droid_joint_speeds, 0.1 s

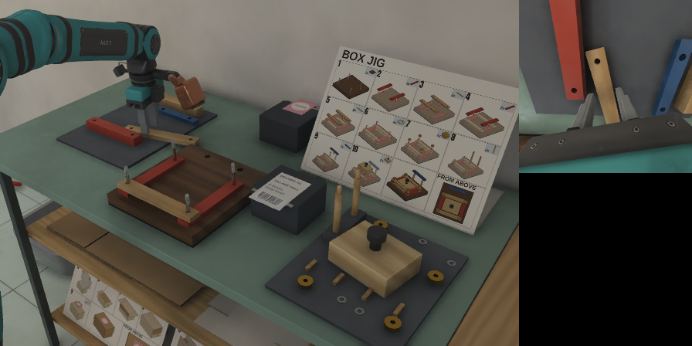R joints -9 13 96 0 70 92, 769 112 40, 0 0 -100, 99 13 0, 37. Base. Camera -252 -759 730, 74 40 -54, 47 -88 -1

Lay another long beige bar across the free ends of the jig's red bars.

[0.01, 0.01, 0.03, 0.00, -0.04, -0.01, 0.66, 0.000, 0.000, 0.00]
